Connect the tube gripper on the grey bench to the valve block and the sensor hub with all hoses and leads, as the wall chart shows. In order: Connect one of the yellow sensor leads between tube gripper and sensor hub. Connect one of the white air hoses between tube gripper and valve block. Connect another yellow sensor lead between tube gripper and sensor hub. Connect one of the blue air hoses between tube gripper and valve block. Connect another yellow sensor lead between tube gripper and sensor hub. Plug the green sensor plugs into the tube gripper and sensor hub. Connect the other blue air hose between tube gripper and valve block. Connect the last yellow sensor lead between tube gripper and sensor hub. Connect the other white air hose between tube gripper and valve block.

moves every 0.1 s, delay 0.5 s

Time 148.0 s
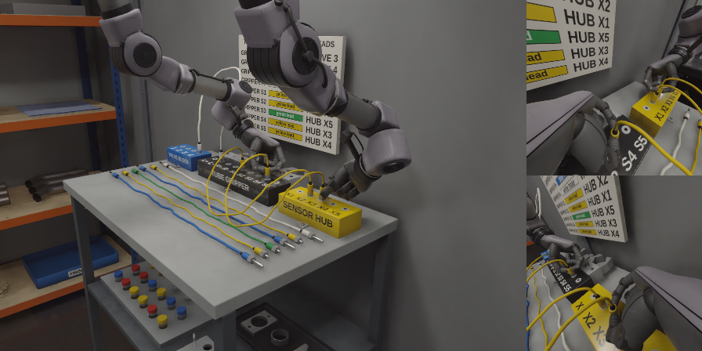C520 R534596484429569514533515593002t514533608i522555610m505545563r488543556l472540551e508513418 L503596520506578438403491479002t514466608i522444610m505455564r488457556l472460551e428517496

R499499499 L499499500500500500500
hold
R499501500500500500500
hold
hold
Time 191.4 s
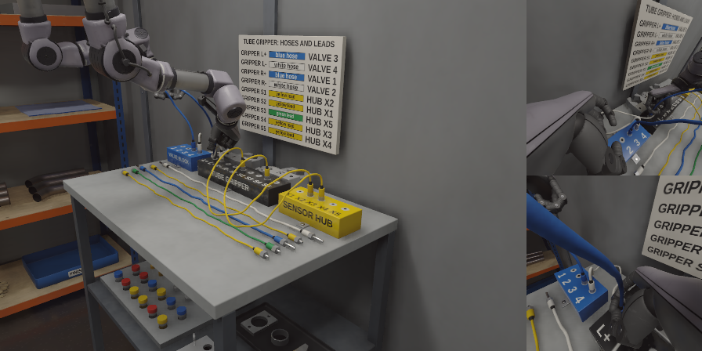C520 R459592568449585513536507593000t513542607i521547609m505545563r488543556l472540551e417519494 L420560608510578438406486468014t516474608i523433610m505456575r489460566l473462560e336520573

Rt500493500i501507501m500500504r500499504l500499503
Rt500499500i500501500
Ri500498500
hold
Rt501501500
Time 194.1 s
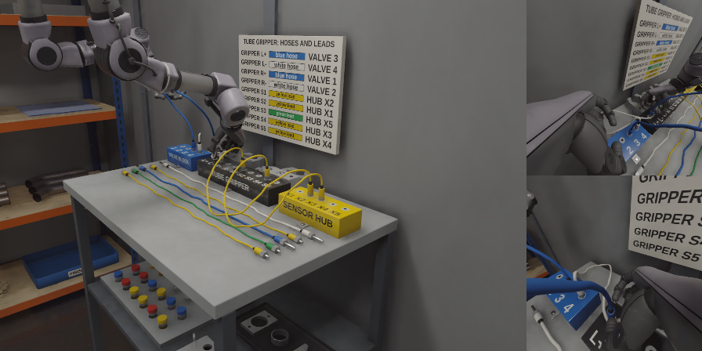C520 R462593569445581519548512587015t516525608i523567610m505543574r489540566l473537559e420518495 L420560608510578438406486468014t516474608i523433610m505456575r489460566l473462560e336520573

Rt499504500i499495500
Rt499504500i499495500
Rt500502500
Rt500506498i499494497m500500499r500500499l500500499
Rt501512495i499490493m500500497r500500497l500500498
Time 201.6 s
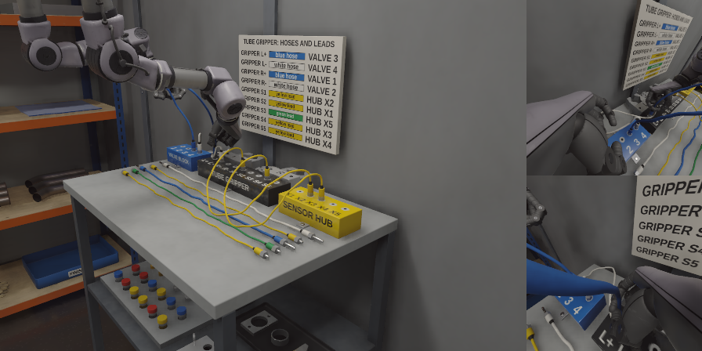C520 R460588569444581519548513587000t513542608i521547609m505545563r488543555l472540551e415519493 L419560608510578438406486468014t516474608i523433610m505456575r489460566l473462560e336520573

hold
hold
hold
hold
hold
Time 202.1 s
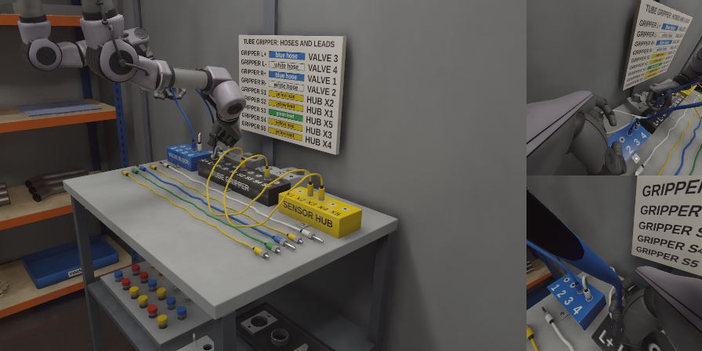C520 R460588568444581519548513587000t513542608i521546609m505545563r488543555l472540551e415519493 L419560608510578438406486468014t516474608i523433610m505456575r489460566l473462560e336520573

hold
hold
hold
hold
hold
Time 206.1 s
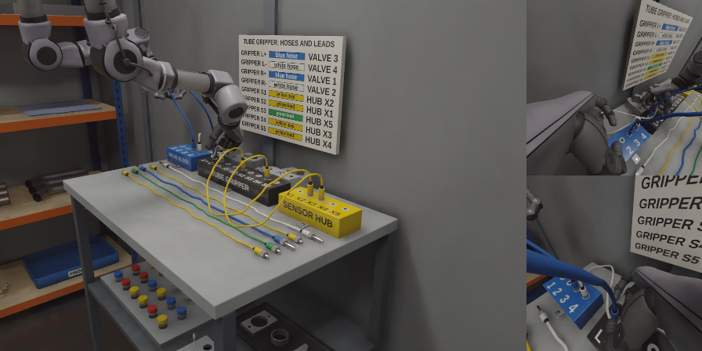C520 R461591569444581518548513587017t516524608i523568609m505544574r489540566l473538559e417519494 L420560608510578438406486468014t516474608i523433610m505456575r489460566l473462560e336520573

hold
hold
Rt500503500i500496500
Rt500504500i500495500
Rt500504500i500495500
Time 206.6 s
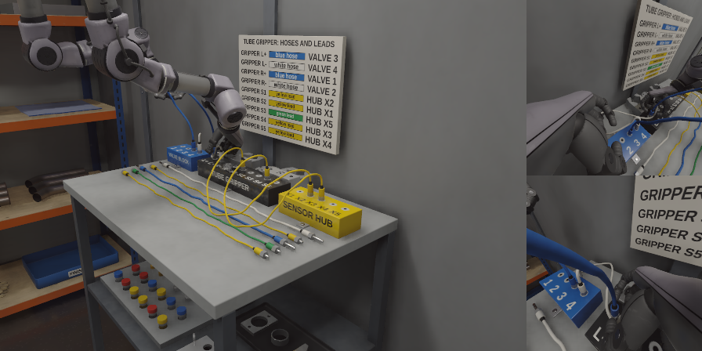C520 R461594569445582519549512587017t516524608i523568609m505544574r489540566l473538559e418519494 L420560608510578438406486468014t516474608i523433610m505456575r489460566l473462560e336520573

Ri500495500
Rt500502500i500495500
Rt500502500i500495500
Rt500503500i500495500
Rt500504500i500500499
Rt500504500i500501500
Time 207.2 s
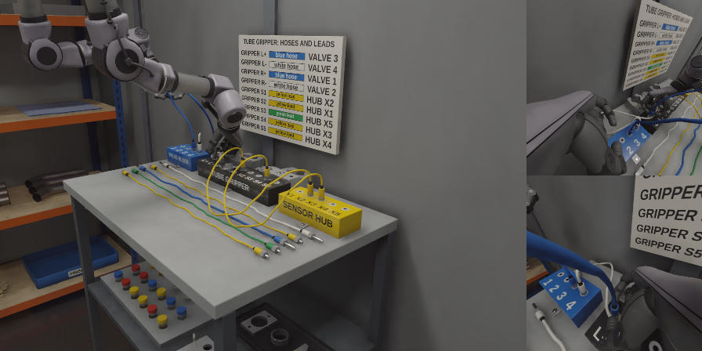C520 R461594569445582519549513586011t516528608i522563610m505544574r489540566l473538559e418519494 L420560608510578438406486468014t516474608i523433610m505456575r489460566l473462560e336520573

Rt500504500i500501500
Rt500505500
Rt500501499i500498499
Rt501513493i499487493m500500498r500500498l500500499
Rt503523485i498478484m500500497r500500497l500500497
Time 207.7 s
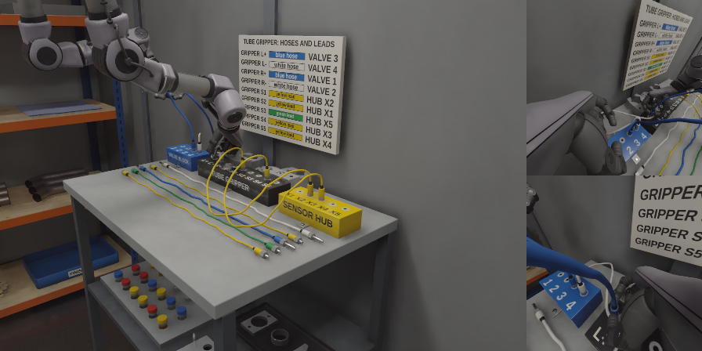C520 R461594569445582519549513586005t516532609i522559609m505544574r489540566l473538559e418519494 L420560608510578438406486468014t516474608i523433610m505456575r489460566l473462560e336520573

Rt504525485i498478484m500500497r500500497
Rt504520489i499482487m500500497r500500497l500500498
Rm500500497r500500497l500500498
Rt505522487i498479485m500500497l500500498
Rt505525485i498477482m500500497r500500497l500500498
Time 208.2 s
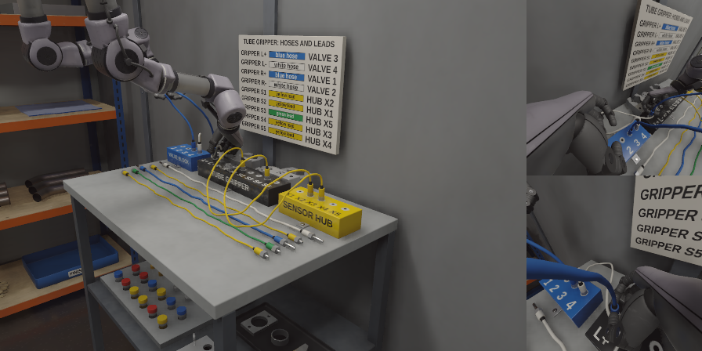C520 R461595569445582519549513586001t515535608i522557609m505544573r489540565l473538559e418519494 L420560608510578438406486468014t516474608i523433610m505456575r489460566l473462560e336520573

Rt506528482i498475479m500500497l500501498
Ri498474479m500500497r500501497l500501498
Rm500500497l500501498
Ri498474478r500501498l500501498
hold
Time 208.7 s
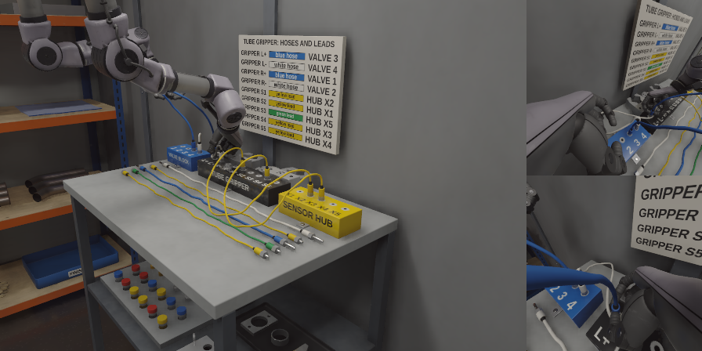C520 R460595569445581519549513586000t514536607i522557609m505544568r489541561l473538555e418519494 L420560608510578438406486468014t516474608i523433610m505456575r489460566l473462560e336520573

hold
hold
hold
hold
R503499500
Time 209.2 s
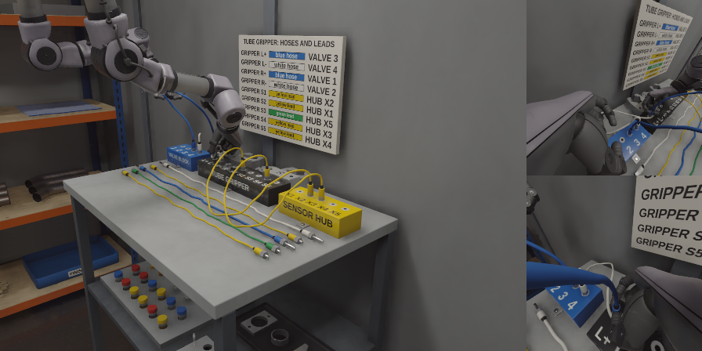C520 R460594569445581519549513586000t512536607i522556610m505544565r488542557l472539552e418519494 L420560608510578438406486468014t516474608i523433610m505456575r489460566l473462560e336520573

hold
R503498500
R503497500
R504496500t509528482i498474477m500501498r500501499l500501499
hold
R505495501
hold
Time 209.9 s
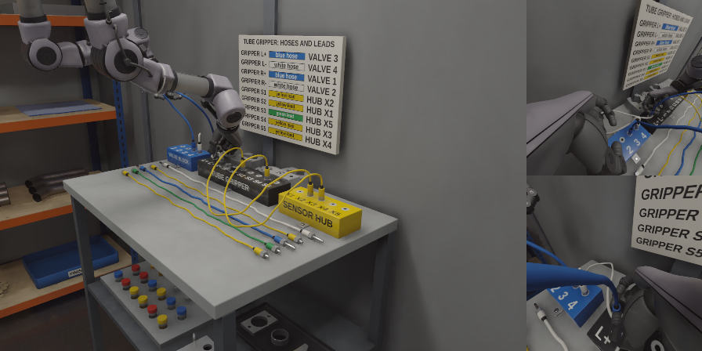C520 R460594569445581519549513586000t512537607i522556610m505544565r488542557l472540551e418519494 L420560608510578438406486468014t516474608i523433610m505456575r489460566l473462560e336520573

R505494501
R505493502
Rt510528481i498472477
hold
hold
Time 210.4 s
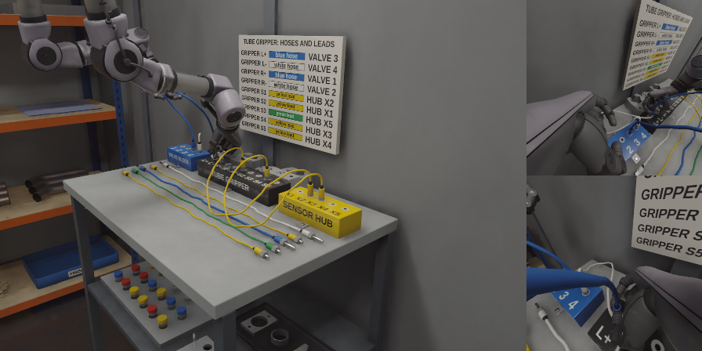C520 R460594568445581518549514586000t511538607i522556610m505545564r488543556l472541550e418519494 L419560608510578438406486468014t516474608i523433610m505456575r489460566l473462560e336520573

Rt510528480i498471475
hold
R505494502
R506493502
R506492502
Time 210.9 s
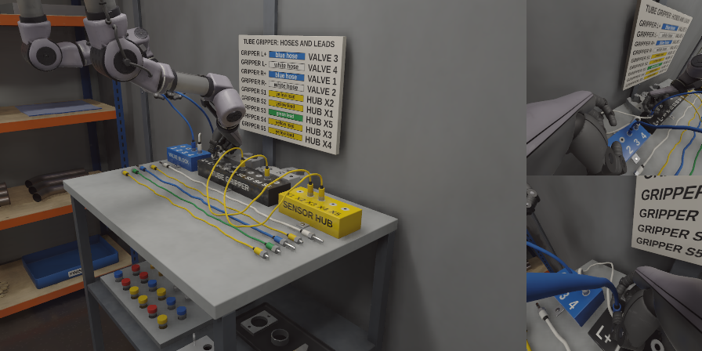C520 R460594568444581518548514586000t510539608i522557611m505546565r488543556l472541550e417519494 L419560608510578438406486468014t516474608i523433610m505456575r489460566l473462560e336520573

R507492503
R507491503
hold
R508491503
hold
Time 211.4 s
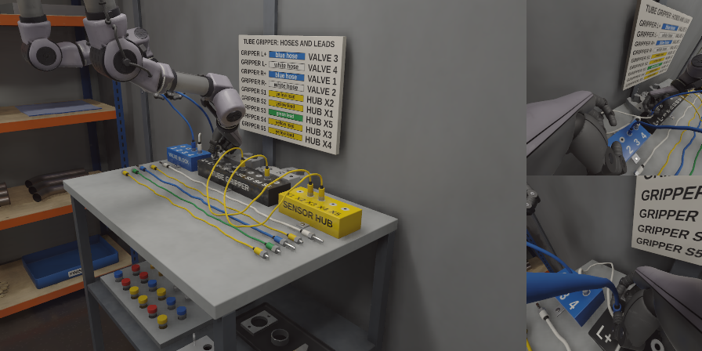C520 R460594568444581518548514586000t510539608i522557611m505546564r488543556l472541550e417519494 L419560608510578438406486468014t516474608i523433610m505456575r489460566l473462560e336520573

Rt512528479i498470473
hold
hold
R507491503
hold
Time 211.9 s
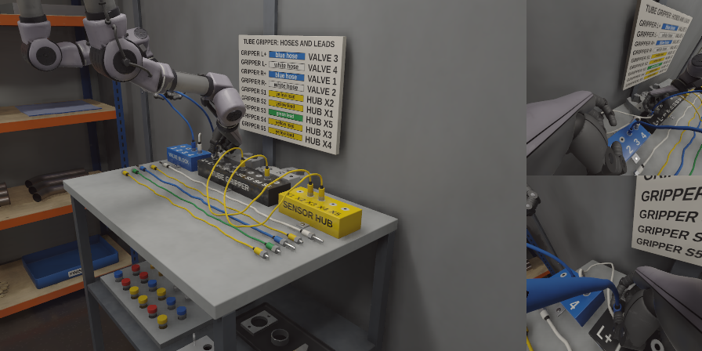C520 R460593568444581518548514586000t509540608i522556611m505546564r488543556l472541550e417519494 L419560608510578438406486468014t516474608i523433610m505456575r489460566l473462560e336520573

R507491503
R506491503
R506491503
R508491503t513528480i498475477
Rt511528479i499491496
L502499501
Rt512529478i499490493
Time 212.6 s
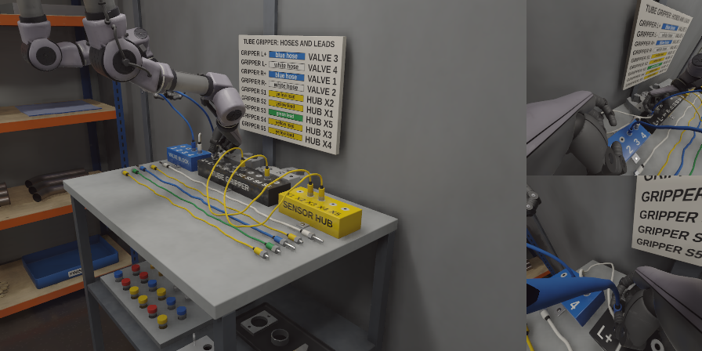C520 R459593568444581518548514586000t508541608i522556611m505546564r488543556l472541550e417519494 L419560608510578438406486468014t516474608i523433610m505456575r489460566l473462560e336520573

Ri499489489
hold
Rt512529476
hold
hold
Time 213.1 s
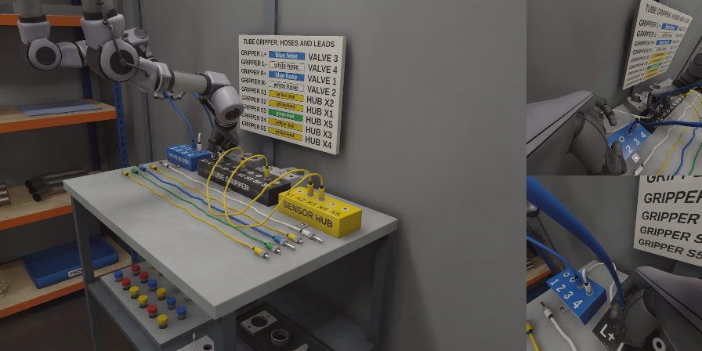C520 R458592568444581517548514587000t509545608i520536600m505546564r488544556l472541550e416519494 L419560608509578438406486468014t516474608i523433610m505456575r489460566l473462560e336520573

hold
hold
hold
R503499502500500500500
hold
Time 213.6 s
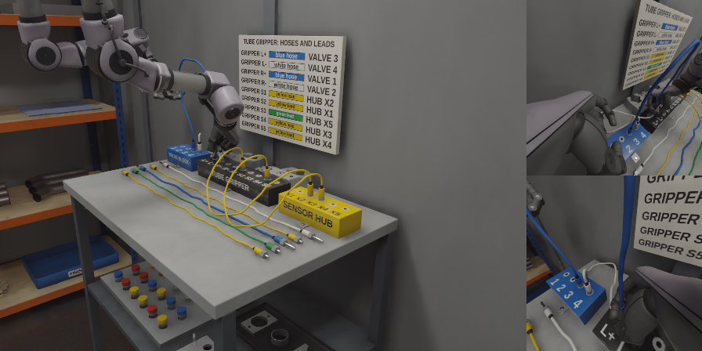C520 R458592568444581517548515587000t509545608i520535601m505546564r488544556l472541550e416519494 L419560608509578438406486468014t516474608i523433610m505456575r489460566l473462560e336520573

R504498502
Rt513527478
R501499501500500500500
hold
Rt511526478i500491491m500499499
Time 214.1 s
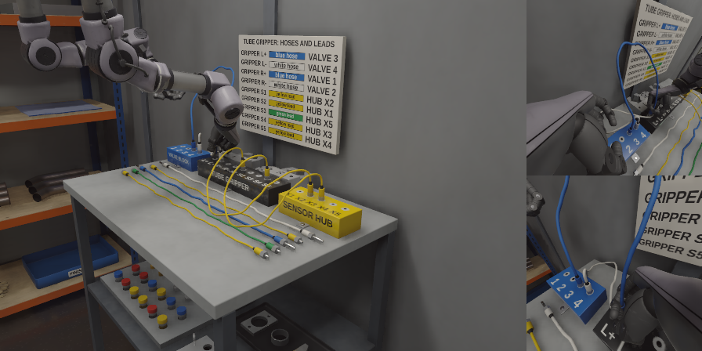C520 R458592567444581516547516587000t509546608i520535600m505546564r488544556l472541550e415519494 L419560608510578438406486468014t516474608i523433610m505456575r489460566l473462560e336520573

R504499500
R501500500500500500500
hold
hold
hold
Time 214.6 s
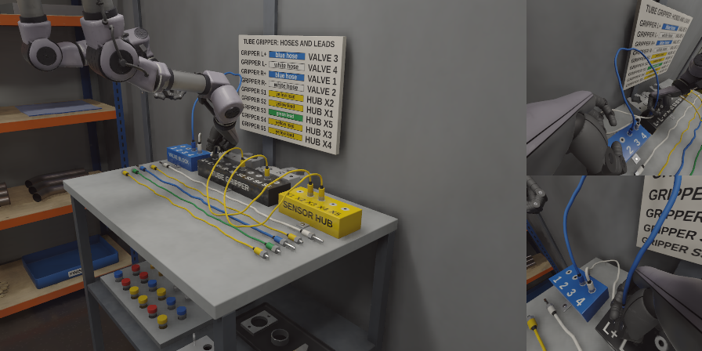C520 R457593567443581514546517587000t511549607i520534599m505546564r488544555l472541550e415519494 L420560608510578438406486468014t516474608i523433610m505456575r489460566l473462560e336520573

hold
Rt510522481i500493493r500499501l500500501
Rt507507492i501507503m500498503r500498504l500498504
Rt503487501i502525509m500497508r500498507l501497506
Rt502476502i503529509m500498506r501496508l500499505
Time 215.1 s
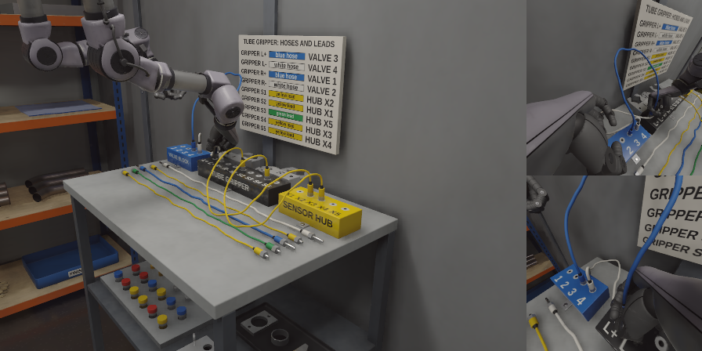C520 R457593567443581513545518588000t511549607i520534599m505546564r488544555l472541550e415519495 L420560608510578438406486468014t516474608i523433610m505456575r489460566l473462560e336520573

Rt502473502i502531510m500500505r500497509l500499505
Rt504479501i503531507m500500508r500499509
Rt503494499i502522503m500499508r500501509
Rt502502499i501504501l500500501
Ri499493500m500500504r500502507
Rt500502500i499491500
hold
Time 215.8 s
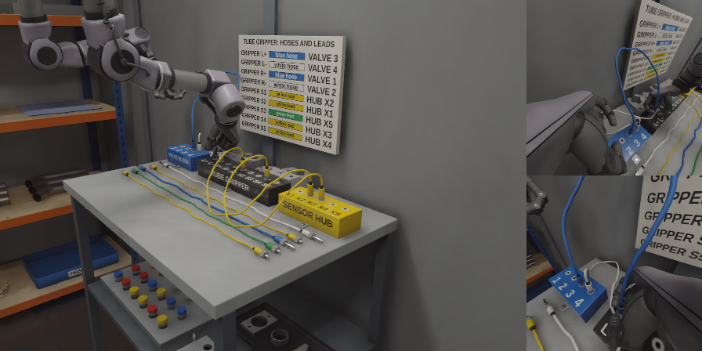C520 R458592567444581514546517587009t513528609i522559607m505544570r489539561l473538557e415519494 L420560608510578438406486468014t516474608i523433610m505456575r489460566l473462560e336520573

Ri500498500m500500501
Rr500502506
Rr500503506
Rm500501500
hold
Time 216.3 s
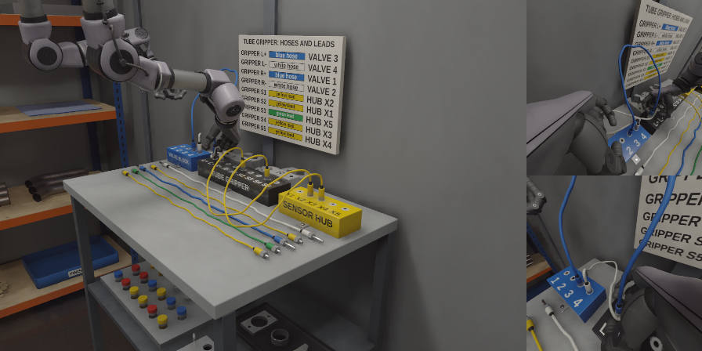C520 R459591567444582514547517587018t516524608i523571610m505543576r489539565l473538560e415519494 L420560608510578438406486468014t516474608i523433610m505456575r489460566l473462560e336520573

Rm500500499
R495504501
hold
R499501503t500496500i500503500
R506495506t500493500i501507500
R509491508t500490502i501509502m500499499
R507491506t500490507i501510507r500501502
R503494501t499489511i500507509m500500499r500499496
R500497500t500492511i501506510
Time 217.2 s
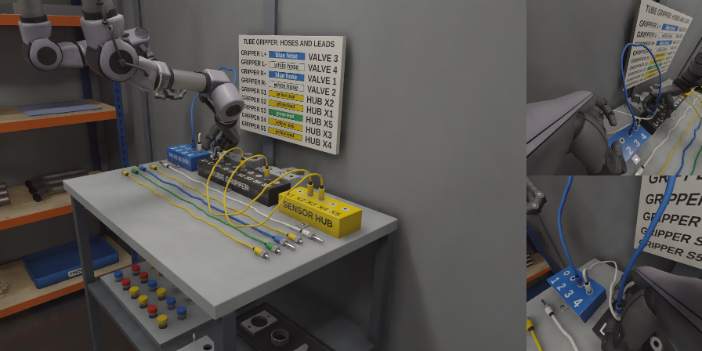C520 R458591567444582514547517587017t516524608i523569610m505544575r489540565l473538560e415519494 L420560608510578438406486468014t516474608i523433610m505456575r489460566l473462560e336520573

Ri500506508r500498496
Rr500499498
R502499497500499498500t500499501i500502501
R506496491499496493500t500498501
R508494486498493489500
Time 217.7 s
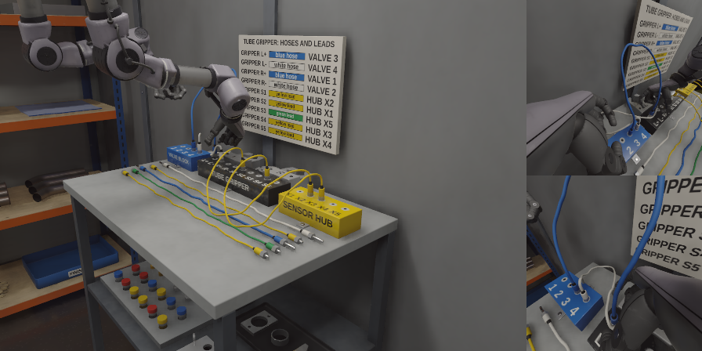C520 R462588570443581514546517587037t515510616i524582617m505543574r489542570l473538560e418518496 L420560608510578438406486468014t516474608i523433610m505456575r489460566l473462560e336520573

R508493485497493487500
R508494485498493488500
R507497486498493489500
R505501487498495492500
R500507492499498496500
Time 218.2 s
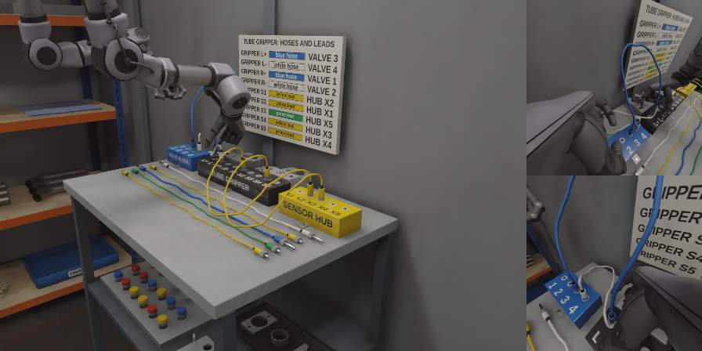C520 R463587568447584512544515588046t515505623i524588624m505543574r489540566l473538560e417519495 L420560608510578438406486468014t516474608i523433610m505456575r489460566l473462560e336520573

R497511496
R496511497
R497509497
hold
R500501500
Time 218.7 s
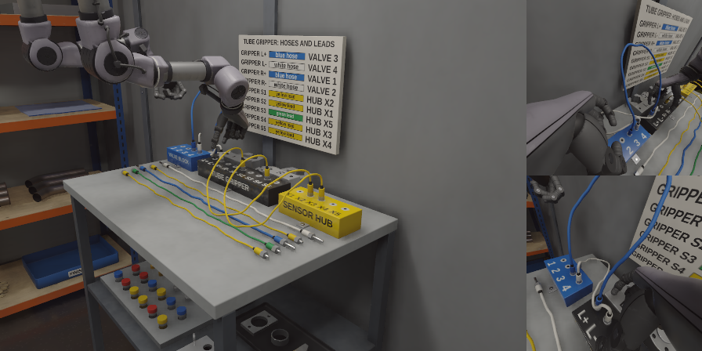C520 R468585560465594503536510593047t515504623i524588624m505543574r489540566l473538560e413520491 L420560608510578438406486468014t516474608i523433610m505456575r489460566l473462560e336520573

hold
hold
R499500499
R498500498
R496500497
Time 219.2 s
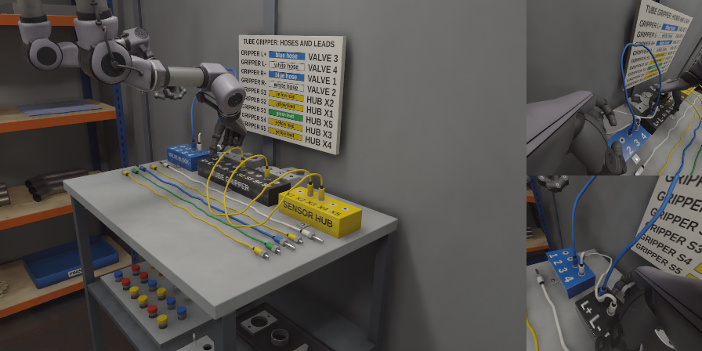C520 R466590558466594503536510593047t515504623i524588624m505543574r489540566l473538560e412520490 L420560608510578438406486468014t516474608i523433610m505456575r489460566l473462560e336520573

R496500497
R496500497
R496499497
R496499497
R496500496
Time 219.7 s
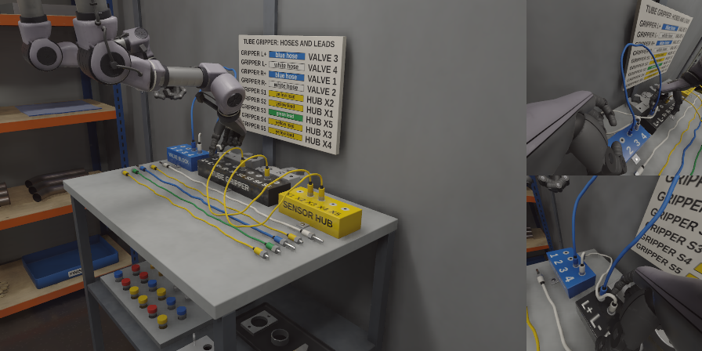C520 R466590557466594503536510593047t515504623i524588624m505543574r489540566l473538560e412520490 L420560608510578438406486468014t516474608i523433610m505456575r489460566l473462560e336520573

R496500496
R496500496
R495500497
R495500497
R496500497i500498501
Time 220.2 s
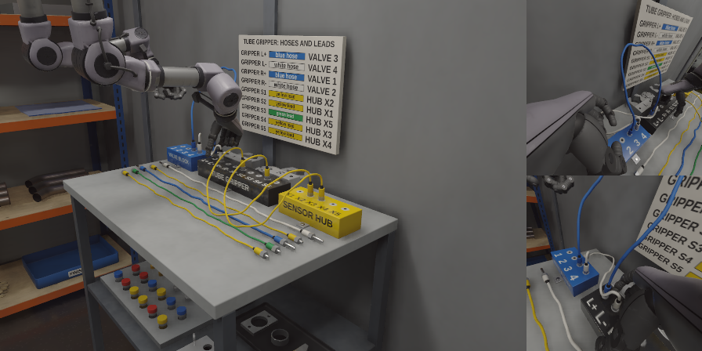C520 R464589555466594503536510593047t515504623i524588624m505543574r489540566l473538560e409520488 L420560608510578438406486468014t516474608i523433610m505456575r489460566l473462560e336520573

R497501498
Ri500497501
Ri500496500
Ri500496500
R497501499i500496500
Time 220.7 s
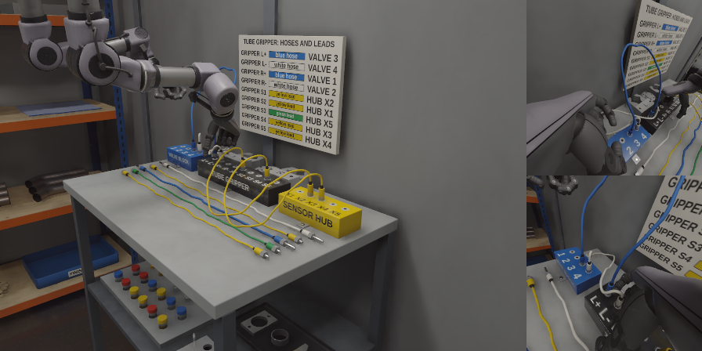C520 R462589554466594503536510593048t515504623i524590624m505543574r489540566l473538560e407520486 L420560608510578438406486468014t516474608i523433610m505456575r489460566l473462560e336520573

R495501498i500496500
R493501498
R492502499
R491502499i500495500 L499500500
R491501498
R490502498
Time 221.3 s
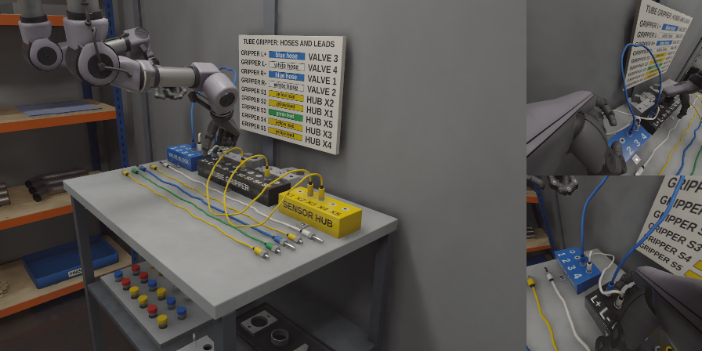C520 R462589553466594503536510593047t515504623i524589624m505543574r489540566l473538560e406520486 L420560608510578438406486468014t516474608i523433610m505456575r489460566l473462560e336520573

R489503498
R490502499i500494501
R493502499i499493501
R499500500
R505498501
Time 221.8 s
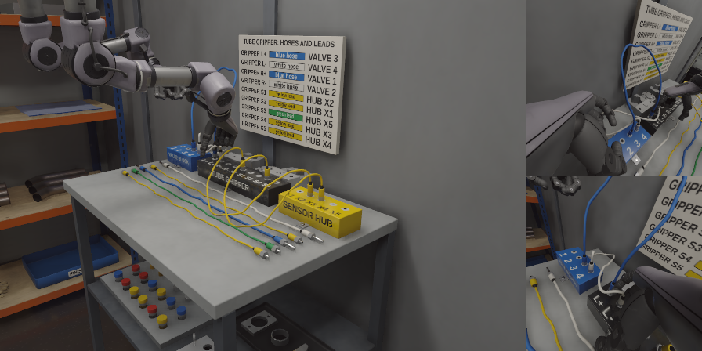C520 R460588553466594503537510592048t515504623i524590624m505543574r489540566l473538560e404520486 L420560608510578438406486468014t516474608i523433610m505456575r489460566l473462560e336520573

R509496503500499500500
R511495503
R513494505i500498500
R513493507i500499500
R512493509i500499500
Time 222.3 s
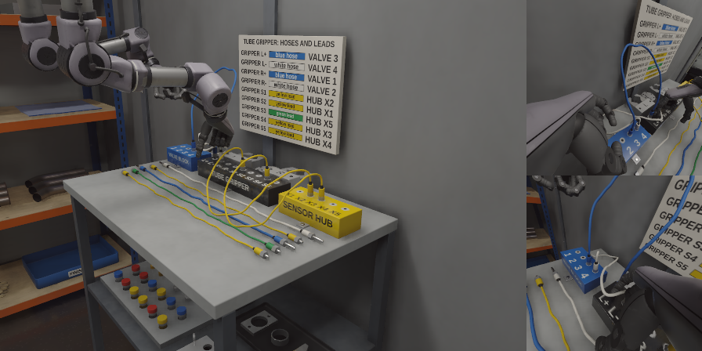C520 R457589553466594503536510593046t515504623i524587625m505543574r489540566l473538560e402520486 L420560608510578438406486468014t516474608i523433610m505456575r489460566l473462560e336520573

R511493509i500501500
R509495507
R505497504i500503500
hold
R499500500
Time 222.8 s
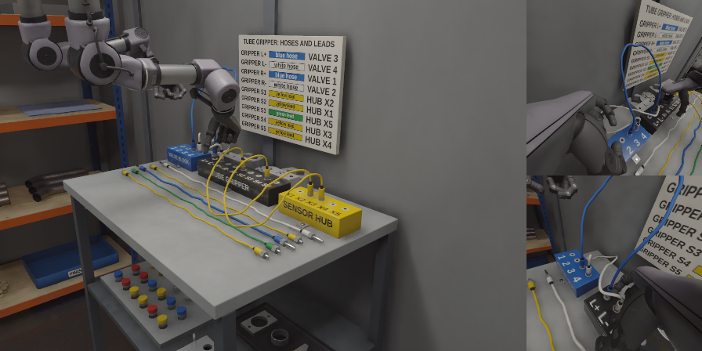C520 R463586555466594503535510593045t515504623i524586625m505543574r489540566l473538560e408520488 L420560608510578438406486468014t516474608i523433610m505456575r489460566l473462560e336520573

hold
R499500503500500501500t500503496i500498496
R498501508501499503500t500506491i500494491
R498501512502499504500t500509487i500492487
R498501514502499505500t500507493i500496495
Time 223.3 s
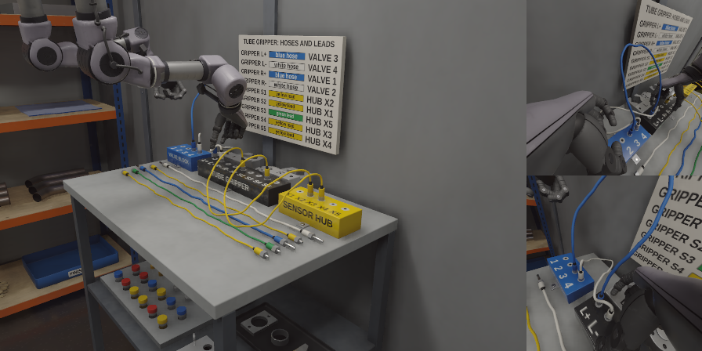C520 R467584558466594503536510593046t515504623i524588625m505543574r489540566l473538560e411520490 L420560608510578438406486468014t516474608i523433610m505456575r489460566l473462560e336520573

R496502513502499505500t500505499i500496499m500500499r500500499l500500499
R495502512502498505500t500501498i500499497m500500501r500500501l500499500
R493503510502498505500t500503496i500495495m500500501r500500501l500500501
R493505510502499504500t500503496i500498496l500500501
R493507507501500503500t500503498i500497499
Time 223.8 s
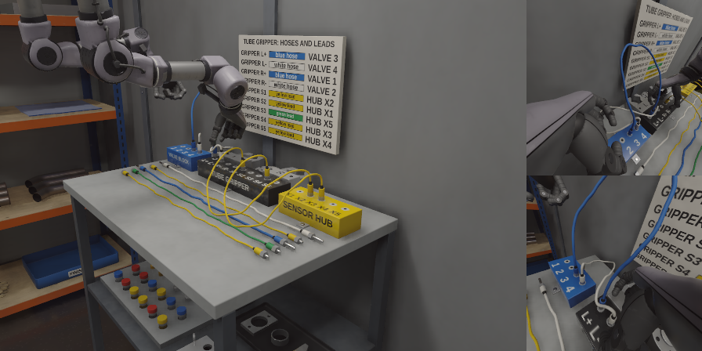C520 R466584562462592504534510593036t515511614i524581615m505543574r489540566l473538560e413519492 L420560608510578438406486468014t516474608i523433610m505456575r489460566l473462560e336520573

R496509503501500502500t500505500i500495500
R499511501t500504499i500497499m500500499r500500499l500500499
R500511500t500509498i499493497m500500497r500500497l500500498
R499511500t500501500i500499500m500500499r500500499l500500499
R500511499t500500501i500498500
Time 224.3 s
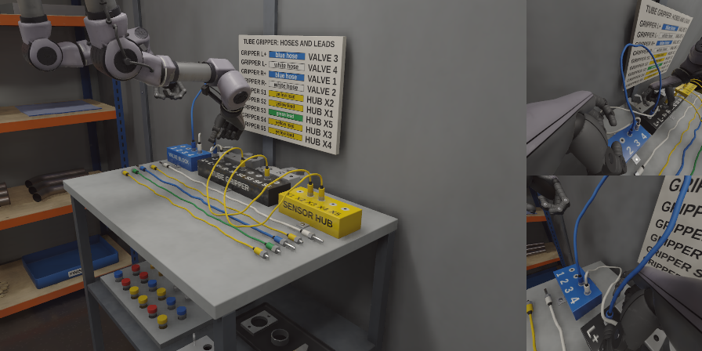C520 R462586568454588506531510595027t516517609i523575610m505543575r489540567l473537560e417518497 L420560608510578438406486468014t516474608i523433610m505456575r489460566l473462560e336520573

R500511499t500504500i499494499m500500499r500500499l500501498
R500511500500500500500t500499500i500501501m500500501r500500501l500500501
R500508500
Rt500496501
hold
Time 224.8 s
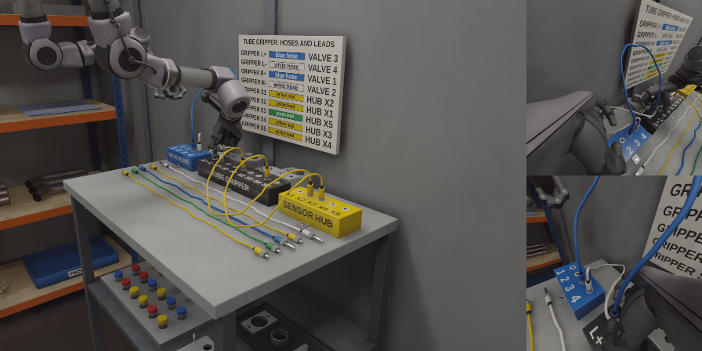C520 R461592569452587506530510595016t516525607i523569608m505543573r489540565l473537559e419518498 L420560608510578438406486468014t516474608i523433610m505456575r489460566l473462560e336520573

R500500500t500501500i500499500
Rt500505500i500495500
hold
Ri500495500
Ri500496500
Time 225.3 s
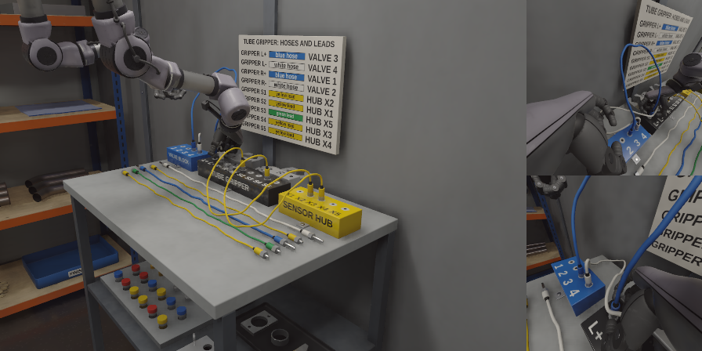C520 R461596569452587506530510595019t516523608i523570609m505543574r489540566l473537560e421517498 L420560608510578438406486468014t516474608i523433610m505456575r489460566l473462560e336520573

Rt500501500i500497500
Rt500502500
Rt500503500
Rt500502499i500497499
Rt499500500i500499500
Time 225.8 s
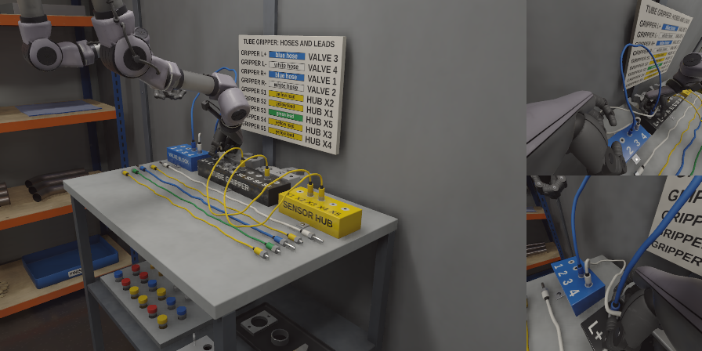C520 R461596569452587506530510595012t516527608i522564610m505543574r489540566l473537560e421517498 L420560608510578438406486468014t516474608i523433610m505456575r489460566l473462560e336520573

Rt500501500i500499500
Ri500501500
Ri500501500
Rt500501500
hold
hold
R500499500
R500498500
R500497500
R501497500
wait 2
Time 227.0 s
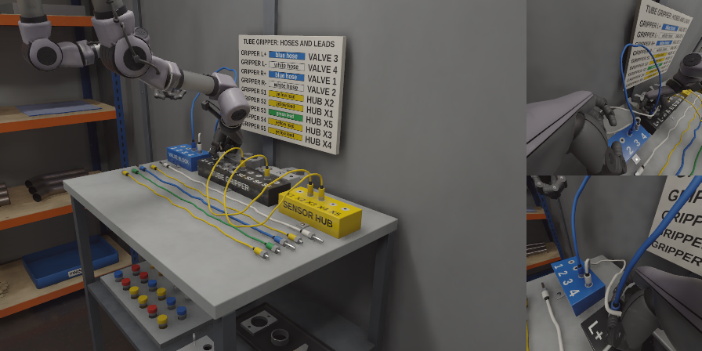C520 R461596569452587506530510595007t516531608i522561609m505543574r489540566l473537560e421517498 L420560608510578438406486468014t516474608i523433610m505456575r489460566l473462560e336520573

R500500500t500502500i500499501
Rt500505500i500496500
Ri500495500
Rt500499500i500495500
Rt501502499i500498499
Rt501508496i499493495m500500498r500500498l500500498
Rt502514494i499489493m500500497r500500497
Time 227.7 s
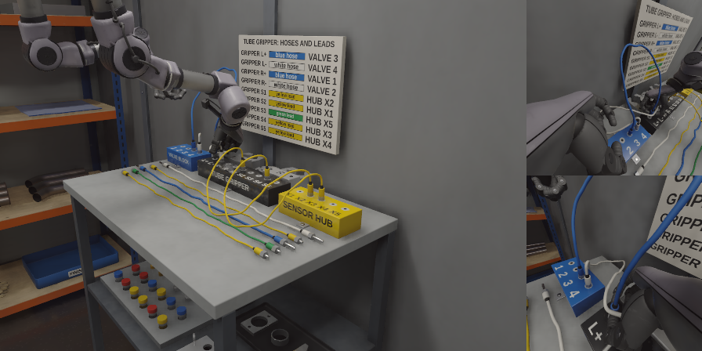C520 R461595569452587506530510595006t516531609i522561610m505543574r489540566l473537560e421517498 L420560608510578438406486468014t516474608i523433610m505456575r489460566l473462560e336520573

Rt502514493i499487492m500500497r500500497l500500497
Rm500500497r500500497
Rm500500497r500500497l500500498
Rm500500497r500500497l500500498
Rm500500497r500500497l500500498
hold
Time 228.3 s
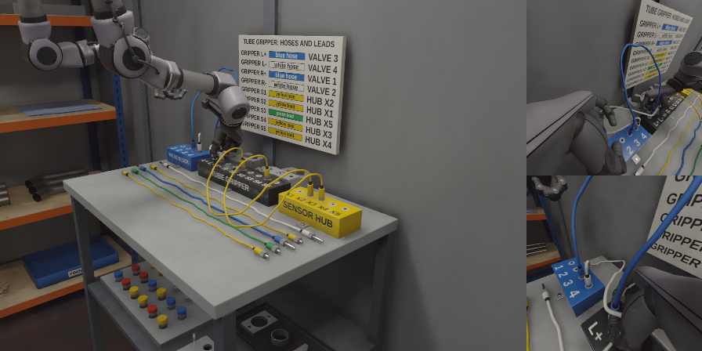C520 R461595569452587506530510595001t515534608i522557609m505543572r489540564l473537558e421517498 L420560608510578438406486468014t516474608i523433610m505456575r489460566l473462560e336520573

Rm500500497r500501498l500501498
hold
hold
R500501500t504520489i499482488m500501499r500501499l500501499
R500503500t505528482i498475480
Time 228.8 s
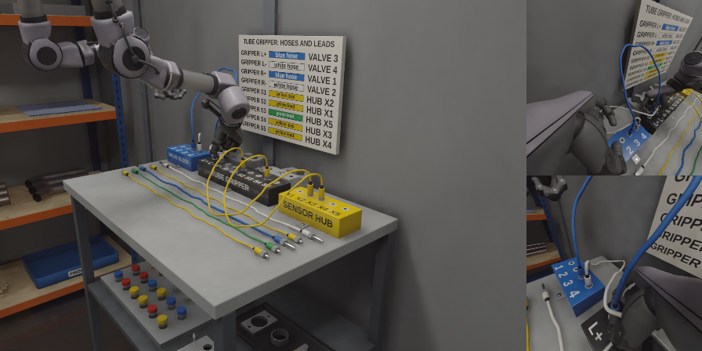C520 R461595569452587506531510595001t515535608i522557609m505544567r489540559l473537554e421517498 L420560608510578438406486468014t516474608i523433610m505456575r489460566l473462560e336520573

R500505499t506528481i498474479m500501499r500501499l500501499
R499507499t506529481r500501499l500501499
R499508499
R499509499m500500499
R499510499
R499510498
R499510498
